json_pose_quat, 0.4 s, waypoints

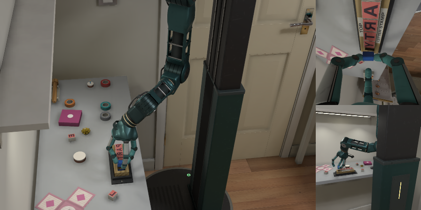R 325 260 80, 14 37 -92, -89 46 5, 37, tips 0 -24 152, 20 12 152, -28 16 152. Base. Camera 422 1397 1258, -15 -77 -62, -99 17 3
{"arm": {"position": [0.325, 0.260, 0.080], "rotation": [0.160, -0.505, 0.838, 0.127], "gripper": 0.037, "thumb": [0.000, -0.024, 0.152], "index": [0.020, 0.012, 0.152], "middle": [-0.028, 0.016, 0.152]}, "base": [0.000, 0.000, 0.000]}

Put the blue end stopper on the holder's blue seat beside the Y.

{"arm": {"position": [0.325, 0.259, 0.074], "gripper": 0.022, "thumb": [0.000, -0.019, 0.151], "index": [0.015, 0.008, 0.150], "middle": [-0.028, 0.017, 0.152]}}
